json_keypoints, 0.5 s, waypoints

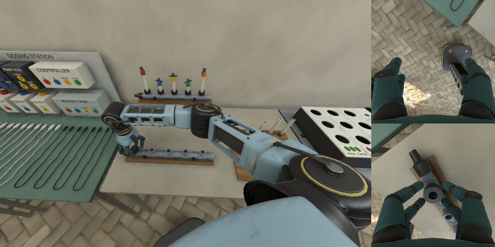R 518 14 873, 0 -1 -100, 50 -87 1, 32, tips 19 -24 131, 19 24 132, -19 24 131, -19 -24 131. L 328 377 1068, 0 0 -100, 0 -100 0, 112, tips 19 66 131, 19 -66 131, -19 -66 131, -19 66 131. Base. Head -29 47. Camera 123 -37 1388, 59 -34 -73, -49 -87 0
{"right": {"points": [518.0, 14.8, 992.8, 505.2, 36.6, 872.6, 531.3, -8.6, 872.9], "thumb": [19.0, -24.3, 130.9], "index": [18.6, 24.1, 131.6], "middle": [-18.6, 24.0, 131.2], "ring": [-18.6, -24.1, 131.4]}, "left": {"points": [327.9, 376.6, 1187.9, 327.8, 310.7, 1067.9, 327.7, 442.4, 1067.9], "thumb": [18.6, 66.1, 131.0], "index": [18.6, -66.1, 131.1], "middle": [-18.6, -66.1, 131.0], "ring": [-18.6, 66.1, 131.0]}, "base": [0.0, 0.0, 0.000], "head": [-0.513, 0.818]}

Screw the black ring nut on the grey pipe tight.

{"right": {"points": [518.1, 14.3, 993.1, 502.9, 12.8, 873.0, 534.3, 16.6, 873.2], "thumb": [19.1, -12.3, 130.9], "index": [18.6, 12.1, 131.6], "middle": [-18.6, 12.0, 131.2], "ring": [-18.6, -12.1, 131.3]}, "left": {"points": [327.8, 376.6, 1187.8, 327.7, 310.9, 1067.8, 327.7, 442.6, 1067.9]}, "base": [-0.1, -0.1, 0.000], "head": [-0.511, 0.818]}
